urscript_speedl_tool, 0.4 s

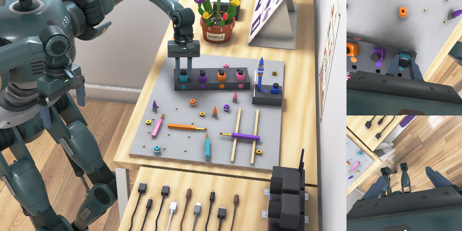R -289 877 1211, 0 100 0, -60 0 -80, 110. L 28 1098 1741, 0 99 -14, -100 -1 -2, 27. Base. Camera 1967, 0 59 81, 100 1 0

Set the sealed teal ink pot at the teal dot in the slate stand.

speedl(in_tool([0.000, 0.000, 0.000, 0.00, 0.00, 0.00]), a=5) # right
rq_move(0) # right
speedl(in_tool([-0.002, 0.001, 0.005, 0.00, 0.00, 0.00]), a=5) # left
rq_move(255) # left
set_base([0.000, 0.000, 0.000])
